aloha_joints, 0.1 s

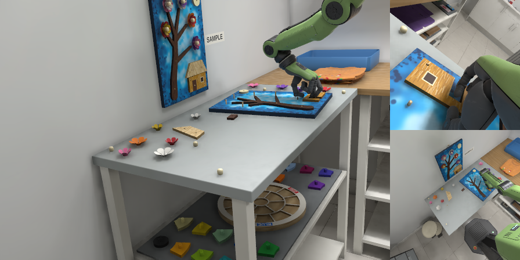R joints 34 15 34 -106 160, 421 -355 18, -3 -1 -100, -99 -13 3, 10, tips 19 29 106, 19 62 108, 6 45 63, -10 43 55. Torso joints 844. Base. Camera -84 909 379, 60 -73 -32, -79 -61 -10
[0.600, 0.268, 0.600, -1.857, 2.789, 0.10, 0.019, 0.029, 0.106, 0.019, 0.062, 0.108, 0.006, 0.045, 0.063, -0.010, 0.043, 0.055, 0.844, 0.000, 0.000, 0.000]

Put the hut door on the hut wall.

[0.599, 0.267, 0.601, -1.857, 2.790, 0.10, 0.018, 0.029, 0.106, 0.019, 0.064, 0.108, 0.006, 0.044, 0.068, -0.010, 0.042, 0.060, 0.844, 0.000, 0.000, 0.000]
